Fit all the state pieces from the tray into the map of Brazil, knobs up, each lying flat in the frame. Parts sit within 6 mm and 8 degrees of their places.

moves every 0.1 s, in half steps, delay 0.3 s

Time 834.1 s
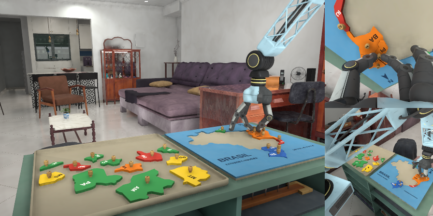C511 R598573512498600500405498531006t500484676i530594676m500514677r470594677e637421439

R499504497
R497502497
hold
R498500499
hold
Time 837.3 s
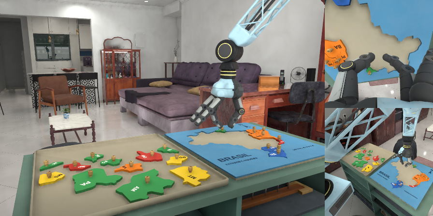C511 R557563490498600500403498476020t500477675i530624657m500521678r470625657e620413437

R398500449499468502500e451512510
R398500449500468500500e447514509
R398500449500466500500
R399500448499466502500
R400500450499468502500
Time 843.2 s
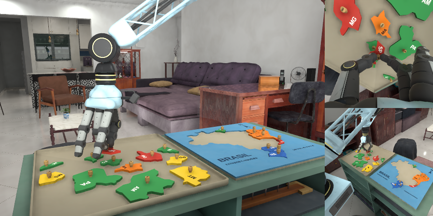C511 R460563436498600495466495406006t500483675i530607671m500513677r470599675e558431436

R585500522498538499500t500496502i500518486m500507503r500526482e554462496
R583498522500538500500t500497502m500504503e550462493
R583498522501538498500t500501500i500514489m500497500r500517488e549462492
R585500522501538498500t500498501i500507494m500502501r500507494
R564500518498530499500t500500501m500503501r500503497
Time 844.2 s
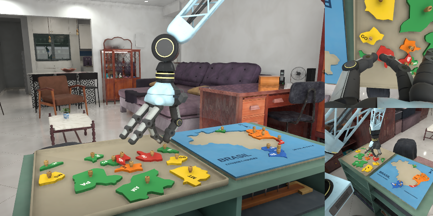C511 R500562447495600496416494446003t500485676i530624658m500511678r470624658e584412434

R490492499503486503500t500492500m500508500
R483492495505478504500
R475494494507474504500
R470496495507472504500
R466500494505472504500
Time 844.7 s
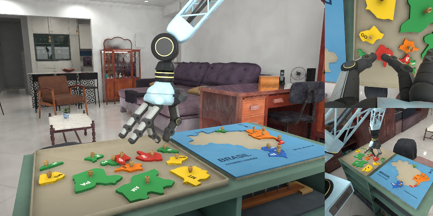C511 R498561447494600498421494440016t500480676i530625657m500519678r470625657e583411433

R466500494505472504500
R466500494505472506500
R466498494505472506500
R468500494504474508500
R466500494504472508500e498518512
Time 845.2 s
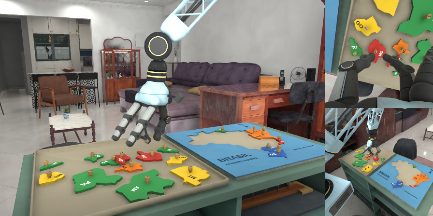C511 R490561445491600501440495420020t500477676i530625657m500521678r470625657e580413434

R466500494504472508500e500520513
R466500494504472508500e498520512
R466500494504474508500e498520512
R468500496504474508500
R470504495502472507500
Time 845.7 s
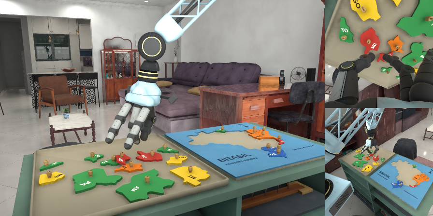C511 R481561443484599501462495407020t500477676i530625657m500521678r470625657e579418437

R473510494502472507500
R476514497502476507500
R484512499500482506500
R490510499501486504500
hold
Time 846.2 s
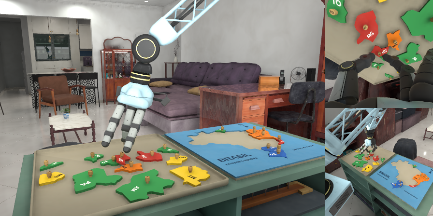C511 R472562442478598499487496401020t500477676i530625657m500521678r470625657e579425441

hold
hold
R498510499
R496520501499500502500
R494526500
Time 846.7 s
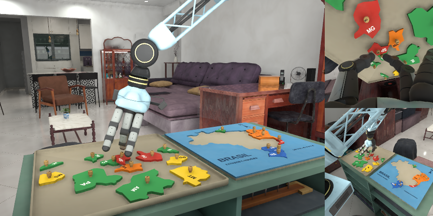C511 R470564442476597498496497400020t500477676i530625657m500521678r470625657e579427442

R494524500501500503500
R494522500
R494520500
R496512501
hold
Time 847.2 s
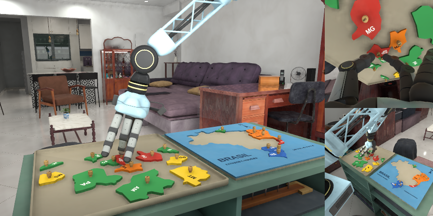C511 R469569442475597498496497400020t500477676i530625657m500521678r470625657e576431443

hold
hold
Rt500502500m500498500
Rt500505500m500495500
hold
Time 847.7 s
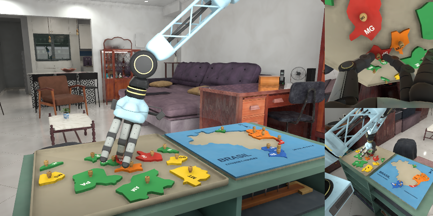C511 R468571442475597498496497400020t500477676i530625657m500521678r470625657e575432443

Rt500505500m500495500
Rt500501500m500499500
Rt500504499i500499501m500494498r500498502
Rt500508497i500496504m500488495r500493506
Rt500512495i500492507m500483493r500493506
R502498501i500491507r500492506
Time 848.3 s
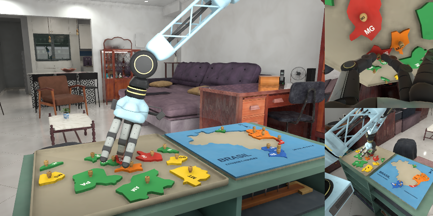C511 R468571442475597498496497400010t500482676i530625657m500516678r470625657e575432443

R502490501i500492506r500492506
R500480500i500492506r500492506e512496502
R500470500i500492505r500492505
R502464501i500492505r500492505
R518464503498508499500i500493504r500492505
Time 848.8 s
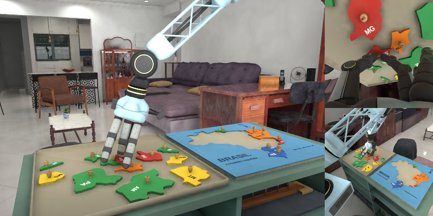C511 R468571442475597498496497400006t500484675i530615665m500514677r470615664e576431443

R537470507499516497500i500493504r500492505
R569482515499524496500i500493504r500492505
R592494522499530496500
R604500524497532495500i500496502e550454482
R605500525498532493500e552460483
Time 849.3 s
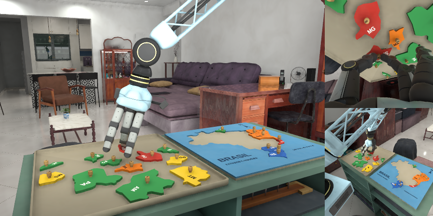C511 R474562443475597500488497401006t500484675i530603673m500514677r470602673e583422440

R605500525496532492500
R603500526496532492500i500498501r500500499
R603500526497532495500
R604500524497532495500
R605498525495532494500i500498500r500497501
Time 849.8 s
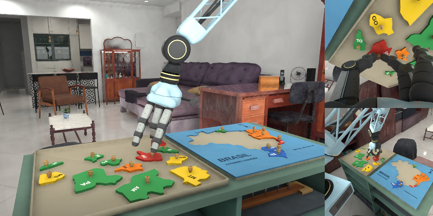C511 R499561449480598504462496408006t500484675i530598675m500514677r470598676e594412436

R605500526495532494500e552478487
R603500526495532494500e552482487
R603500526495532494500e551482484
R604500524495532494500e552486483
R603500526495532494500e553488485
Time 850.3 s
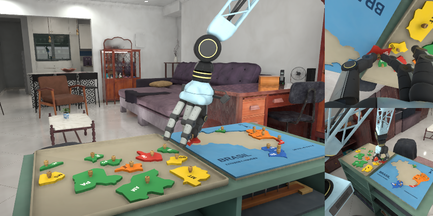C511 R530561457486599506433495426006t500484675i530595676m500514677r470595676e610402430

R603500526495532496500
R605500526495532496500
R605500526495532496500
R603500526495532496500
R604508524495532496500
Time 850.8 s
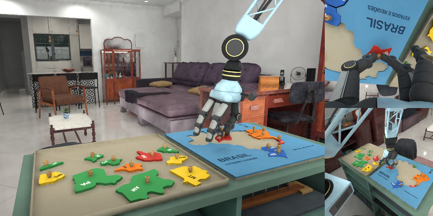C511 R555561463491599505416495447006t500484675i530595676m500514677r470595676e622400426

R601514525494532498500e558512495
R591516524494530498500e558516497
R581516521494530498500e545514497
R558514514496524499500
R537510509498518499500
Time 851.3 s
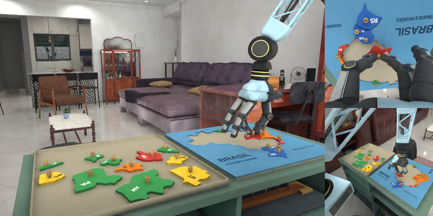C511 R583563469494600502403495474006t500484675i530595676m500514677r470595676e637400423

R517506505498510499500
hold
R499500497501500498500
hold
hold
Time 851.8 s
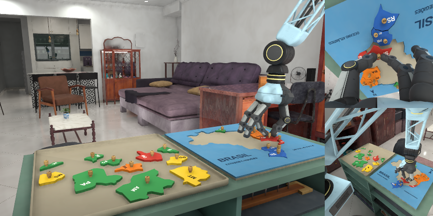C511 R597566473495600499400495494006t500484675i530595676m500514677r470595676e645403423

R504514501499502502500
R506528502499504504500
R504530501
R500522500
R499512497
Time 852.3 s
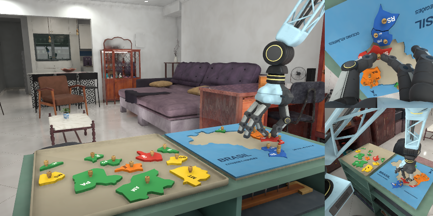C511 R597567473495600500400495495006t500484675i530595676m500514677r470595676e644403423

R501508498
R501504496
R500502494
hold
hold
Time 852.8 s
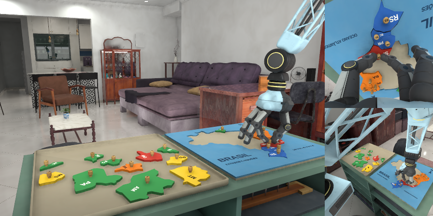C511 R598573473494600499400494496006t500484675i530595676m500514677r470595676e644407426

hold
Rt500505498m500492497
Rt500501500m500499500
Rt500499500m500501500
Rt500499500
Rt500499500m500501500
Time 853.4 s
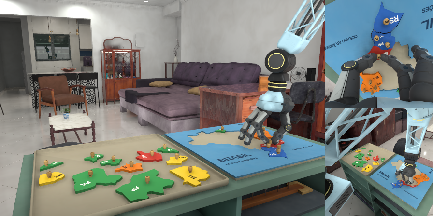C511 R598573472494600499400494496007t500484675i530595676m500514677r470595676e644406426

Rt500499500
Rt500495500m500504500
hold
Rt500495500
Rm500501500
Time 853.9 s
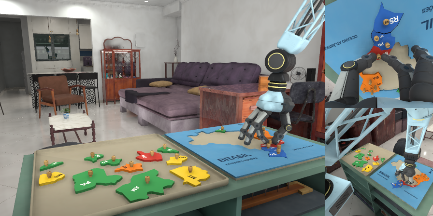C511 R598573472494600499400494496011t500482676i530595676m500516678r470595676e644406426

R500492500t500497500
R500478500
R496466499500502500500t500499500i500512494m500501500r500512494
R487462496500508500500t500501500i500517491r500520489
R465468491500514500500i500517490r500520488
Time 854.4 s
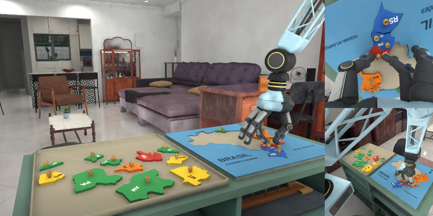C511 R598571472494600499400494496020t500476675i530595676m500519678r470595676e644405425

R437478487500518500500i500516489m500501500r500517488
R414488481500518500500i500513490r500512491
R398496477500520500500i500510492r500508493e419488512
R393498475500520500500r500504496e414492513
R393500475500520500500i500503498r500502498
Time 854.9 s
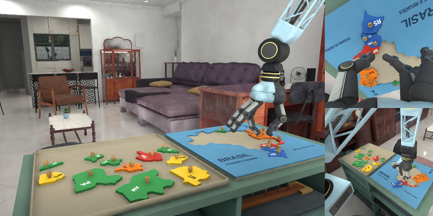C511 R585564469494600500401494508020t500477675i530619662m500520678r470620661e634398422

R393500475500520500500
R392500477500520500500
R392498477500520500500
R393500475500520500500
R393500475500520500500
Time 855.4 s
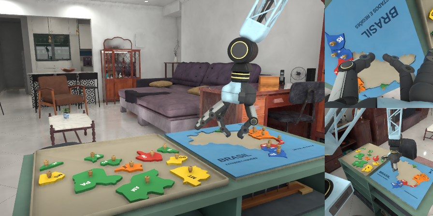C511 R559564463494600501404494526020t500477675i530625657m500521678r470625657e614397424

R393500475500520500500e420508494
R393498475500520500500e423508491
R393498475499520502500
R393500475499520502500
R392500477502520501500
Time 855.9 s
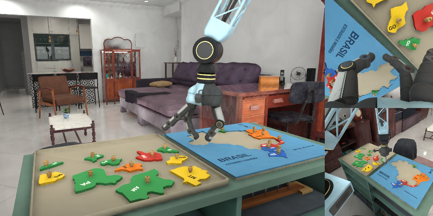C511 R530564457495600502410495544020t500477675i530625657m500521678r470625657e590397423

R392500477502520501500
R393500475502520501500
R395500475500520500500
R393498475500520500500
R391498474501520503500e433526481
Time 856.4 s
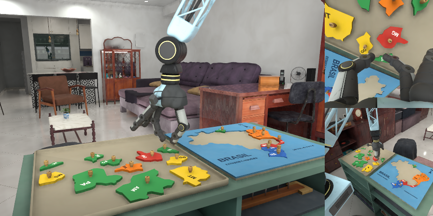C511 R498564450496600503422495562020t500477675i530625657m500521678r470625657e563401417

R393500475501518503500
R394500477500518500500
R393500475500520500500
R391500474502520501500
R393500475501520503500
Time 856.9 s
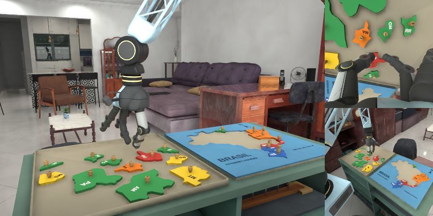C511 R472564444496600504433495574020t500477675i530624657m500521678r470625657e548407413

R394500477501520503500
R395500475502520501500
R393500475502520501500e437552472
R393504475499520502500
R400510479499520502500
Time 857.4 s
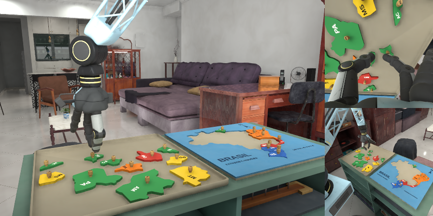C511 R440564437497600504450495587020t500477675i530624657m500521678r470625657e526420404

R410514480502520501500
R428514482502516501500
R451512489501512503500
R474508496501508503500
hold
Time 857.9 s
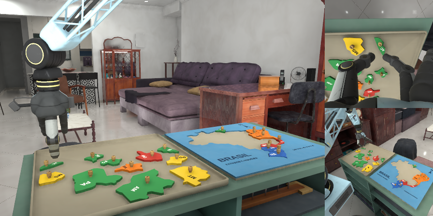C511 R415567431499600505467495594020t500477675i530624657m500521678r470625657e510437396

hold
hold
hold
R499510502
R501522503
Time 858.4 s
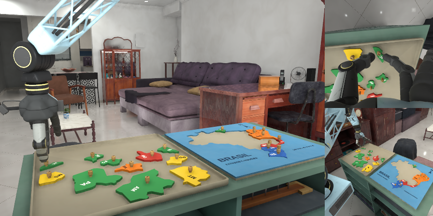C511 R412568430498600505470495595020t500477675i530624657m500521678r470625657e508440395

R501528503
R502522501
R500512500
hold
hold
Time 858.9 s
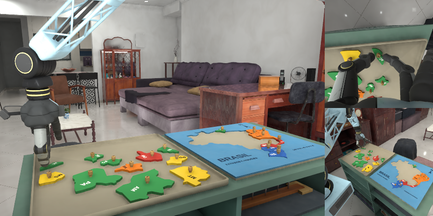C511 R412572431498600505470495595020t500477675i530624657m500521678r470625657e507442395

R503498499
hold
Rm500499500
Rt500504500m500496500
hold
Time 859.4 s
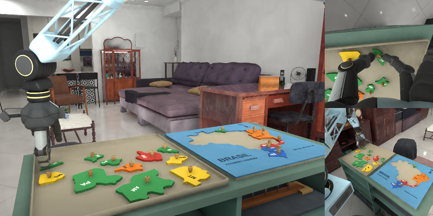C511 R412573430498600505470494595020t500477675i530624657m500521678r470625657e507443395

Rm500496500
Rt500504500m500495500
Rt500504500
hold
Rt500501500m500497499
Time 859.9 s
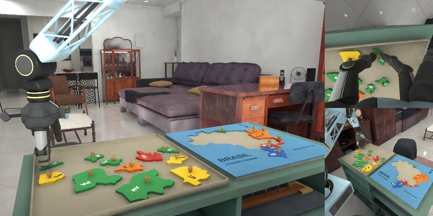C511 R412573431498600505470494595013t500481675i530624657m500517678r470625657e507443395

Rt500505498i500497503m500490496r500495505
Rt500509496i500493506m500484493r500493506
R500498500t500510496i500491508m500483493r500493506
R500484500t500511496i500492506m500483493r500490508
R502468501i500492506r500493505
R508458502500494500500i500493505r500495503
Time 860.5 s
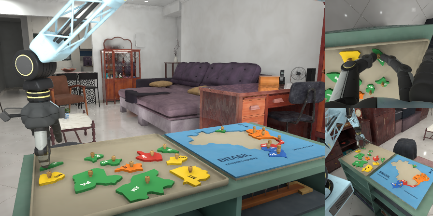C511 R412573431498600505470494595007t500483675i530622660m500513678r470622660e507443395

R515458507500484500500r500497502
R533466515500474500500
R552478520498466499500
R566490525498462499500e552460541
R571496528500462500500e553464544
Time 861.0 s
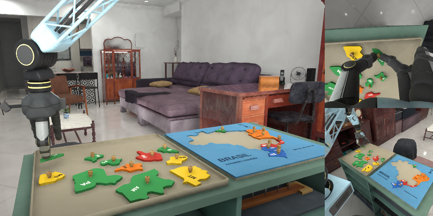C511 R414564431497600505463494593006t500484675i530607671m500513678r470605672e512434397

R573500529500462500500
R573498529500462500500
R573500527499462497500
R575500530499462497500
R575500530498462499500
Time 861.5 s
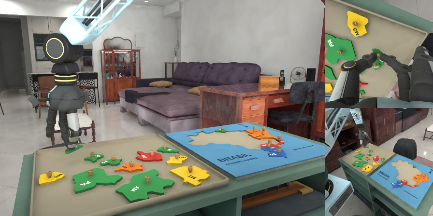C511 R432562438495600504433494574006t500484675i530606672m500513678r470605672e526424407

R575500530500462500500
R573498529500462500500
R573500529499462497500e563488541
R573500529499462497500e565490541
R573500529500462500500
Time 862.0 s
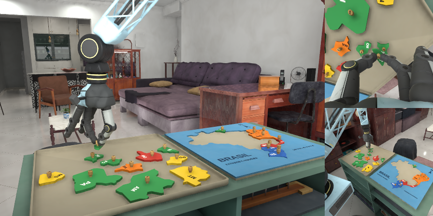C511 R450562445494600503413494548006t500484675i530606672m500513678r470605672e538419415

R573500527500462500500
R573500529498462499500
R573500529498464499500
R575500530500464500500
R573500527500462500500
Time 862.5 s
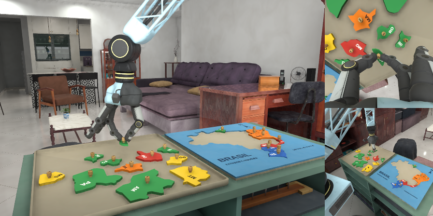C511 R472562453494600501401494510006t500484675i530606672m500513678r470605672e558415426

R573500529501462498500
R572500531499462497500e569506528
R573500529498462499500e573508527
R573500529500462500500e573506523
R573500529500462500500e569504520
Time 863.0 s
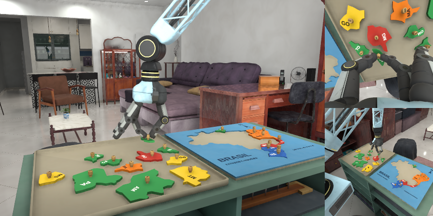C511 R491562461495600499403494475006t500484675i530606672m500513678r470606672e576414433

R573500527498462499500e567506519
R573500529498462499500e568508517
R573502529500462500500e567510513
R573502529500462500500e566510510
R573504529500464500500e566512510
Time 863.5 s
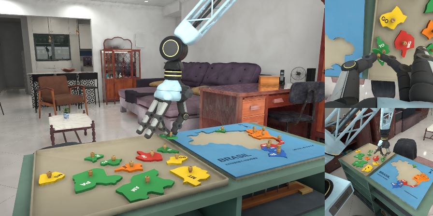C511 R511562469495600496419494442006t500484675i530606672m500513678r470606672e595416439

R571506528501464498500e563514511
R566512525501464498500e555518511
R554514521500464500500
R541514517500470500500
R526510510500478500500
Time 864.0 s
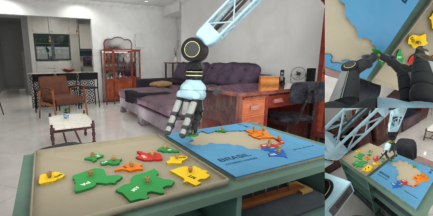C511 R530563476497600495444494418006t500484675i530606672m500513678r470606672e612419442

hold
R502502501
R500500500
hold
R500502500500498500500
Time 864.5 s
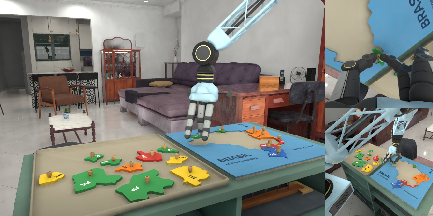C511 R538566479498600494462494408006t500484675i530606672m500513678r470606672e618422443

R498514499500496500500
R498528499500496500500
R498530499500496500500
R500522500
R501514498502502501500
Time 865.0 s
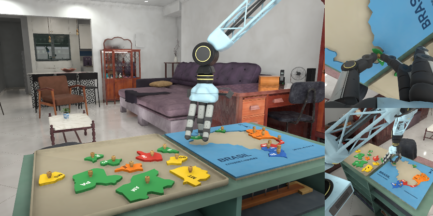C511 R538568479498600494463494407006t500484675i530606672m500513678r470606672e617424444

R499508497502506501500
R498502493500510500500
R499502491500512500500
hold
hold
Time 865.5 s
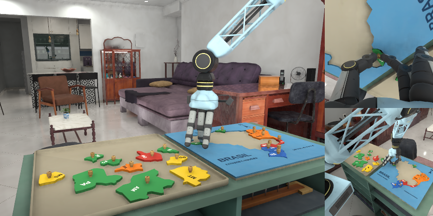C511 R538573479498600495463494407006t500484675i530606672m500513678r470606672e616426445

hold
Rt500508497i500501499m500488495r500502499
Rt500503499i500501500m500496499r500501500
Rt500499500i500501500m500501500
hold
Rt500499500
